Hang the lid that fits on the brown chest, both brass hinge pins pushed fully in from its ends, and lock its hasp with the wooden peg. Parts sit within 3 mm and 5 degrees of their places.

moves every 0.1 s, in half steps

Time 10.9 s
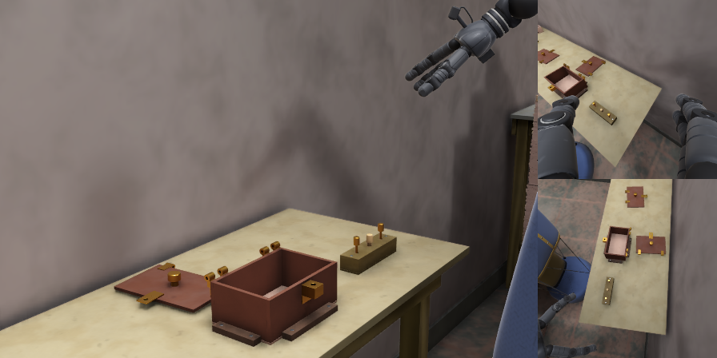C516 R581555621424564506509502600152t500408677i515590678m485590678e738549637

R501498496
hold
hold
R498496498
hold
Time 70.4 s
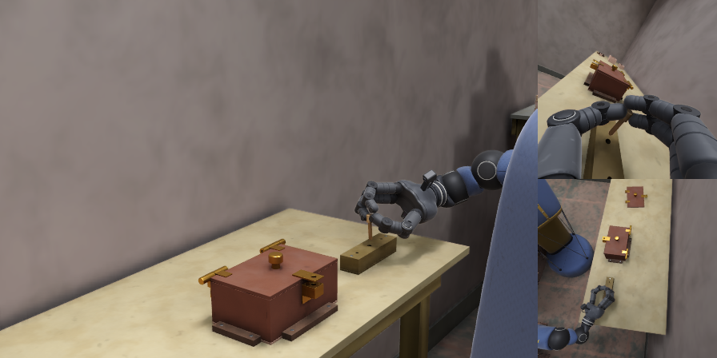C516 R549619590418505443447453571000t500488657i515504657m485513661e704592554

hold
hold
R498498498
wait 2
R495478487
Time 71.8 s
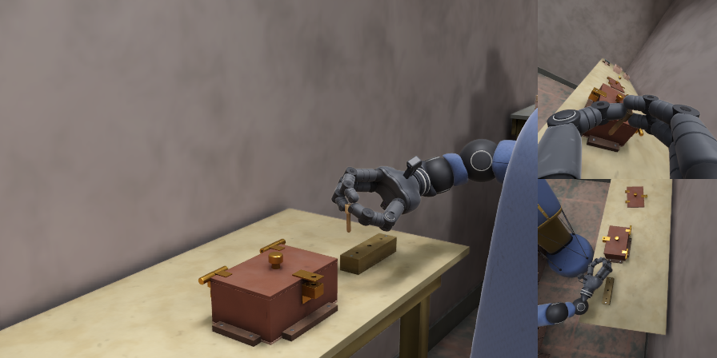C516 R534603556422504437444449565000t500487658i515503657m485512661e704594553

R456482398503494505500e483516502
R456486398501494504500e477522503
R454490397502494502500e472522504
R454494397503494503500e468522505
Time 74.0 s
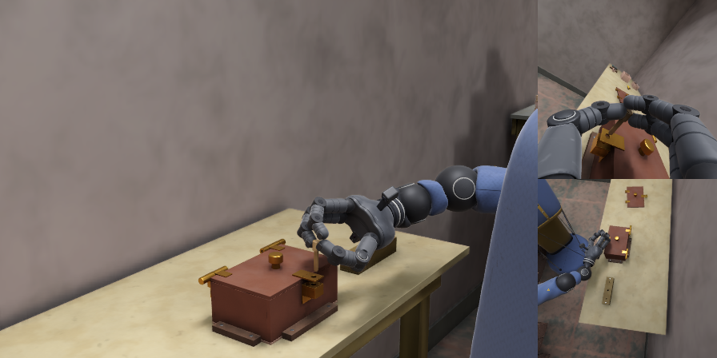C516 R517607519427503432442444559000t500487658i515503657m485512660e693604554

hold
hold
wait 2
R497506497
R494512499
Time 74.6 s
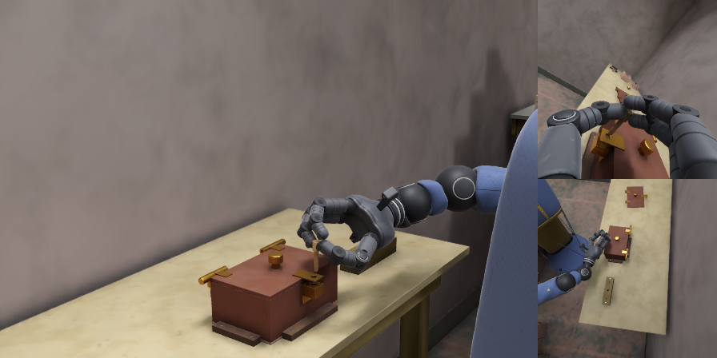C516 R517607519427503432442444559000t500487658i515503657m485512660e693604554

R493512496
R495508495
R497508495
R498508498
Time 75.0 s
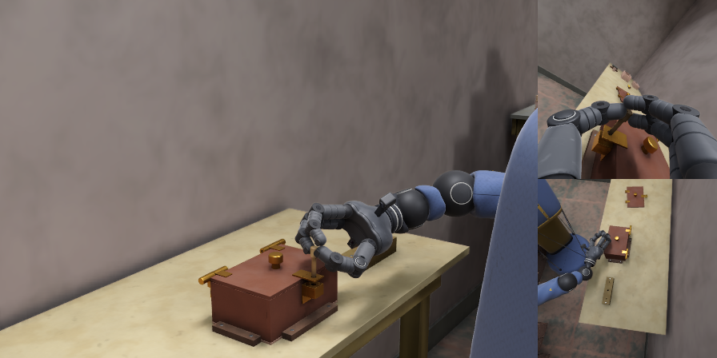C516 R516610519427503432442444559000t500487658i515503657m485512660e692605554

hold
hold
hold
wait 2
R500508498
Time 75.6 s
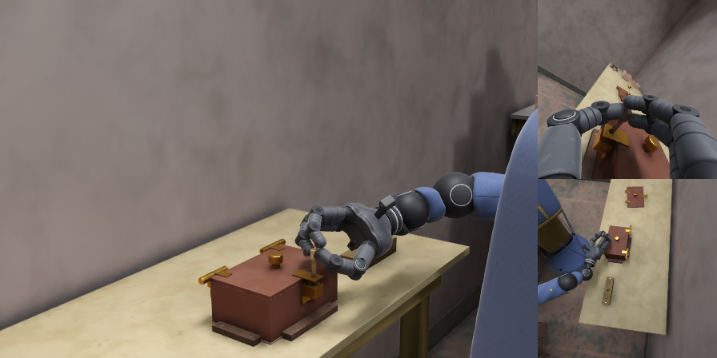C516 R516610519427503432442444559000t500487658i515503657m485512660e692605554

R500518498502500500500
R498524498
R498522498
R499522496502500500500t500504499m500489492e502502498
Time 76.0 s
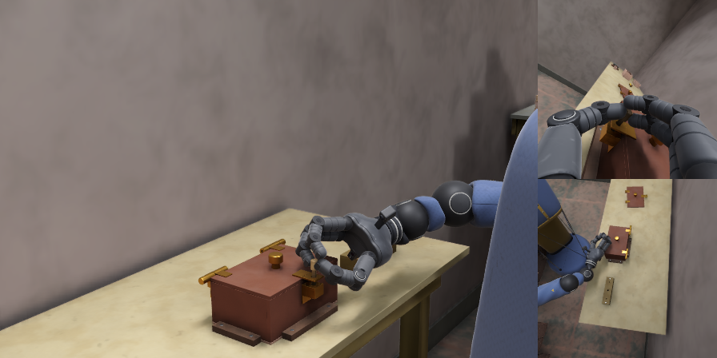C516 R517616519427504432442444559000t500487659i515503657m485512660e692607553

R499520496
R498512498
hold
hold
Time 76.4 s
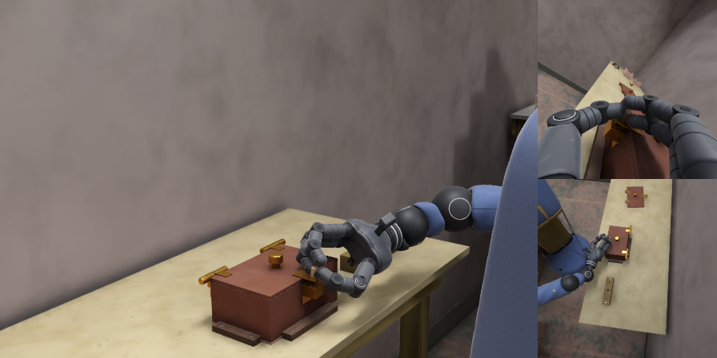C516 R517618518427504432442443559000t500486660i515503657m485511659e692607553

Rt500505498m500493497
Rt500502499m500497499
Rt500499500i500501500m500501500
Rt500498500i500502500m500502500
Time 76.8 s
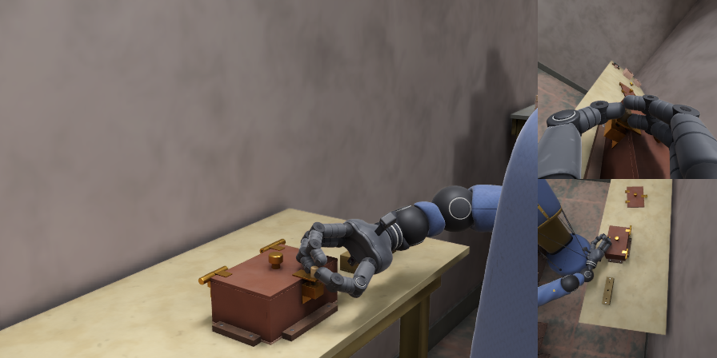C516 R517618519427504432442443559001t500485661i515504657m485512659e692607553

Rt500497499i500504500m500503499
Rt500495499i500505500m500504499
Rt500488499i500516501m500512500
Rt500487499i500516502m500511501
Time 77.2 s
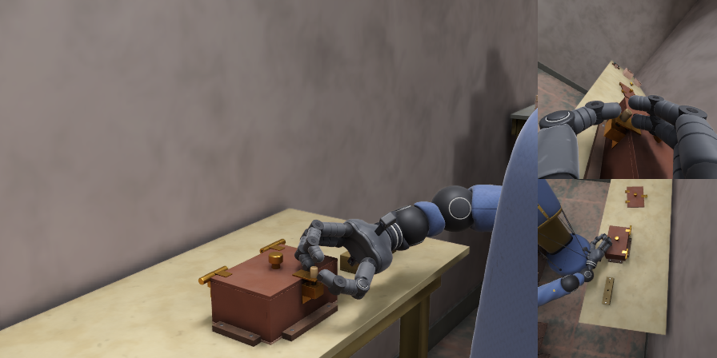C516 R517618519427504432442443559018t500476660i515514658m485520659e692607553

Rt500492499m500506501
Rt500500499m500501501
Rt500503500m500500501
Rt500503500i500501501
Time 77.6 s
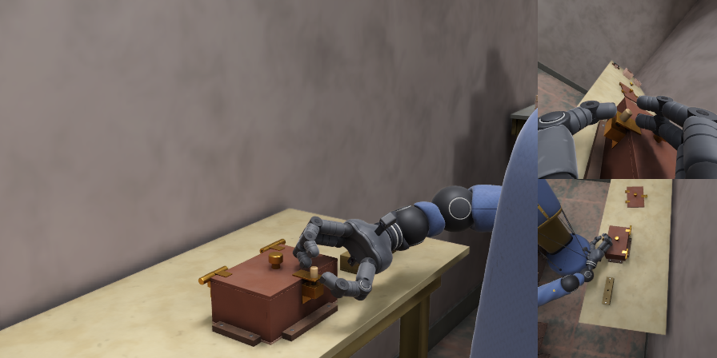C516 R517618519427504432442443559027t500474659i515522659m485524660e692607553

R498496498i500501501
R498480498t500501500
R500460498
R504444501503500497500
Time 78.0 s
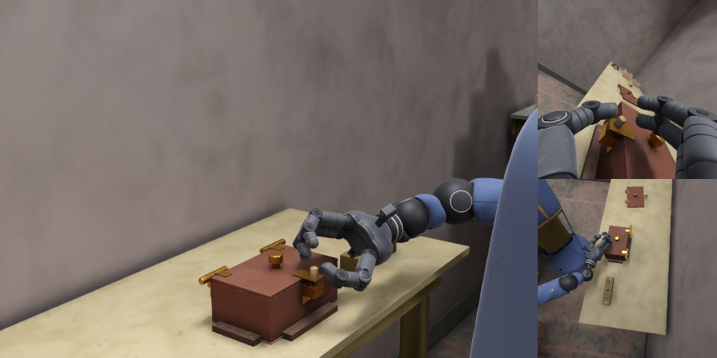C516 R517613519427504432442443558026t500475659i515523660m485524660e692606554

R507436506505500495500e512454511
R512426511508500492500
R517420514510500490500
R519418517511500488500
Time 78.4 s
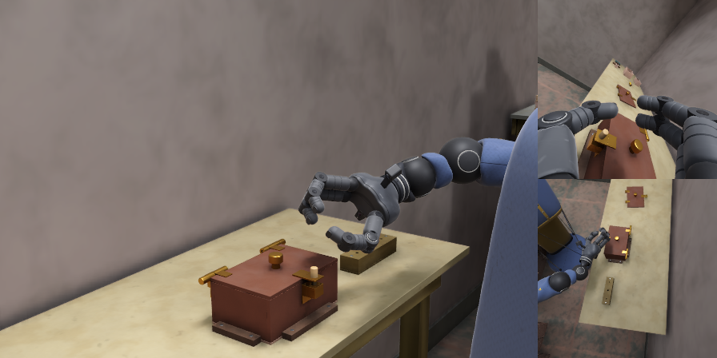C516 R520597522427513433439443555026t500475659i515523660m485524660e694594556

R517424514511500488500e511422513
R508452508
R502480500
R498498498
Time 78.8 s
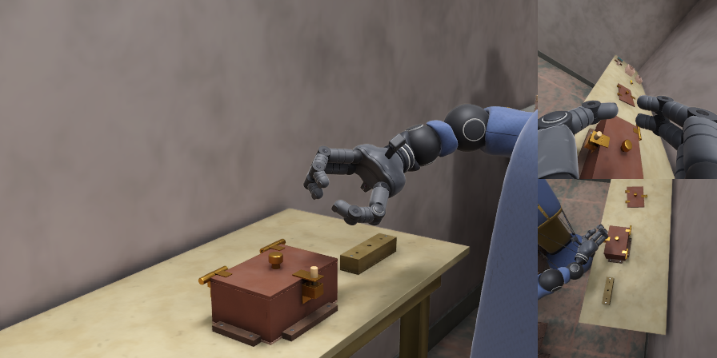C516 R522589524428519433437444553026t500475659i515523660m485524660e696583558

hold
hold
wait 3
R498500498
hold
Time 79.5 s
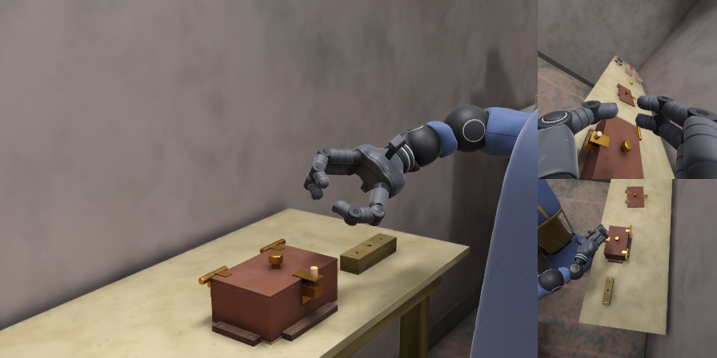C516 R522589524428518433437444553026t500475659i515523660m485524660e696584558

hold
hold
hold
hold
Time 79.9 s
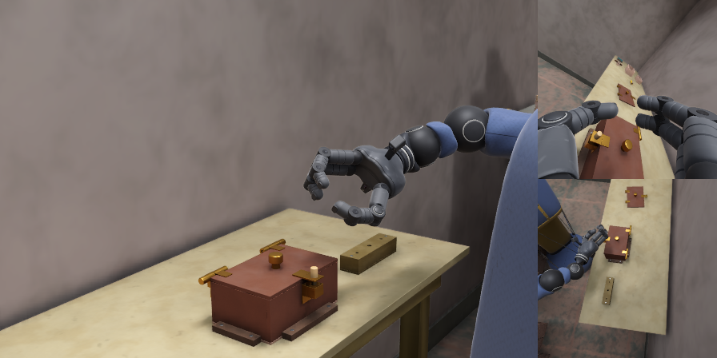C516 R522589524428518433437444553026t500475659i515523660m485524660e696584558

hold
hold
hold
hold
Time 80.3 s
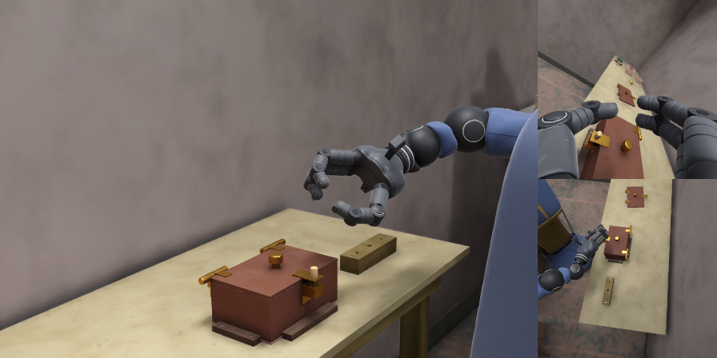C516 R522589524428518433437444553026t500475659i515523660m485524660e696584558

done
